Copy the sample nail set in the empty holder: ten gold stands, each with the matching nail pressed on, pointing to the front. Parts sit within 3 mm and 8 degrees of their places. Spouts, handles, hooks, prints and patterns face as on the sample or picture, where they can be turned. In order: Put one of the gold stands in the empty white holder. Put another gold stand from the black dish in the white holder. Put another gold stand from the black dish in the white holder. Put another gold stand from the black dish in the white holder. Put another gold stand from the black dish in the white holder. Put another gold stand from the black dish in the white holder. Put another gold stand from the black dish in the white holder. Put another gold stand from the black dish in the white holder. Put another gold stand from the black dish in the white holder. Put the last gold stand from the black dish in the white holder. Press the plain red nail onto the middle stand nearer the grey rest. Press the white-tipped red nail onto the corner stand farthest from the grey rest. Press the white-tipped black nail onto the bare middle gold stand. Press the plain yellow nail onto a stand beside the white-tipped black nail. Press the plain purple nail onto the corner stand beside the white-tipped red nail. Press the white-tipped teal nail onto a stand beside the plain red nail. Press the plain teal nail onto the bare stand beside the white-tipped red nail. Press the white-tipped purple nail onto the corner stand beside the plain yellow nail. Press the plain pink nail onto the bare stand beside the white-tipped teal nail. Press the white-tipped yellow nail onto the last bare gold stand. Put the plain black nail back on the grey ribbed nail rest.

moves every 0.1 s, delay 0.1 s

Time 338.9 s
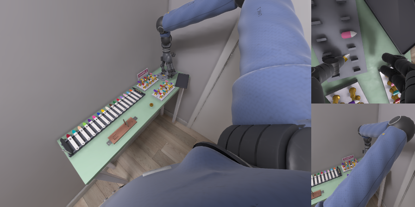C550 R531628446509599487562484423080t500448677i515551678m485551678e597499387

R508501508505464504500e517510498
R504500504502479502500
R500498500
hold
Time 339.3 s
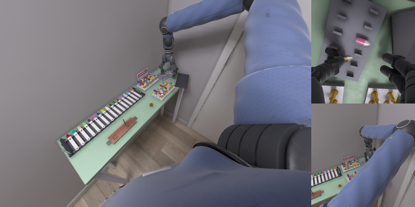C550 R533629449509599494585489448080t500448677i515551678m485551678e601501385

R500498499501500500500
hold
R500498499500500500500
hold
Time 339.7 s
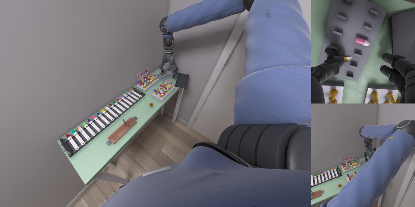C550 R534629449508599494585490448080t500448677i515551678m485551678e601501385

hold
R500499500500492500500e497505503
R500499502500484500500e500511504
R500500502500484500500
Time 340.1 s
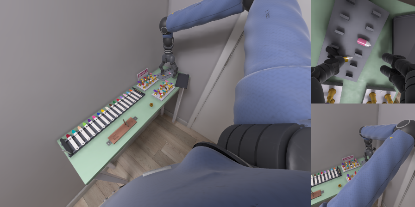C550 R534629450509599495590490459080t500448677i515551678m485551678e602502386

R500502502500488500500
R499502500501493500500
R500501499
R501499498500501500500
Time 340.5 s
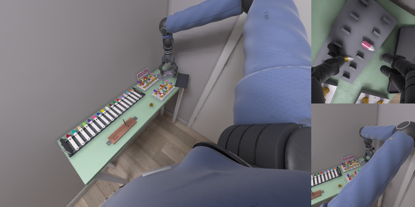C550 R534631451510599497595490470080t500448677i515551678m485551678e602503386

R502498497500502500500
R503498496500504500500
R503498495500507500500
R503499494500509500500
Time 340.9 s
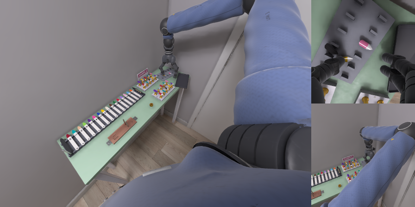C550 R535631450509599496593490464080t500448677i515551678m485551678e603503386

R503499493500510500500
R503498493500511500500
R504498493500511500500
R505498492500509500500
